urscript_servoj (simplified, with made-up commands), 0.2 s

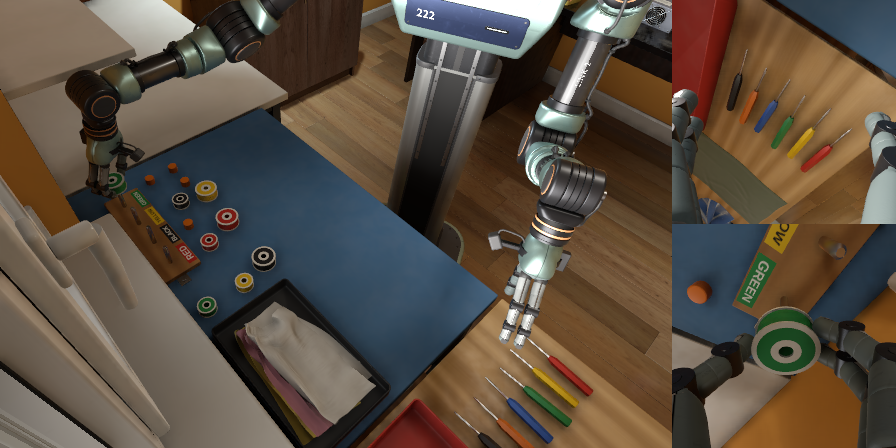R joints 29 41 55 26 -86 -31, 508 -627 96, 3 -17 -98, 99 16 0, 44, tips 0 -31 145, 12 30 146, -12 30 147. L joints 10 0 113 0 -99 0, 534 235 165, 40 0 -92, -92 0 -40, 126, tips 0 75 145, 12 -74 147, -12 -74 147. Torso joints 734. Base. Camera 1006 56 837, -61 -19 -77, -36 93 5
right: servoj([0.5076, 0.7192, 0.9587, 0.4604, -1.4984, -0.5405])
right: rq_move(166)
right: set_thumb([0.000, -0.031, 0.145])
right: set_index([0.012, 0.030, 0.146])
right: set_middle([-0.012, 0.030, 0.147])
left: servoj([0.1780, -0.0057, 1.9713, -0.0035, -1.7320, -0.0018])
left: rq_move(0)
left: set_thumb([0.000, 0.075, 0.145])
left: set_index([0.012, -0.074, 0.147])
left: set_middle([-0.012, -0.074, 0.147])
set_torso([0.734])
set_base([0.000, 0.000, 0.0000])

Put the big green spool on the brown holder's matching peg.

right: servoj([0.5043, 0.7161, 0.9612, 0.4591, -1.4973, -0.5373])
right: rq_move(197)
right: set_thumb([0.000, -0.013, 0.140])
right: set_index([0.012, 0.017, 0.143])
right: set_middle([-0.012, 0.017, 0.144])
left: set_index([0.012, -0.073, 0.146])
set_base([0.000, 0.000, -0.0002])
